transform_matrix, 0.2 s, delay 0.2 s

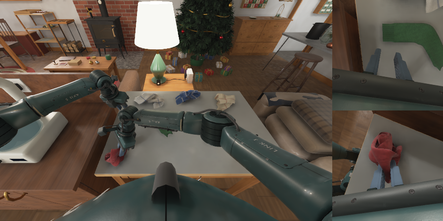R 369 205 798, -23 33 -92, 82 58 1, 13. L 570 224 878, 27 -9 -96, -24 -97 3, 30. Base. Head 0 45. Camera 110 0 1320, 71 0 -71, 0 -100 0
right matrix: -0.532 0.816 -0.228 0.369 0.745 0.579 0.332 0.205 0.403 0.007 -0.915 0.798; gripper: 0.013
left matrix: 0.933 -0.239 0.270 0.570 -0.221 -0.971 -0.094 0.224 0.285 0.028 -0.958 0.878; gripper: 0.030
base: 0.000 0.000 0.000
head: -0.001 0.786

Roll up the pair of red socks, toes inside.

right matrix: -0.531 0.816 -0.227 0.365 0.745 0.578 0.334 0.213 0.404 0.008 -0.915 0.796; gripper: 0.009
left matrix: 0.977 -0.090 0.193 0.599 -0.086 -0.996 -0.029 0.212 0.194 0.012 -0.981 0.849
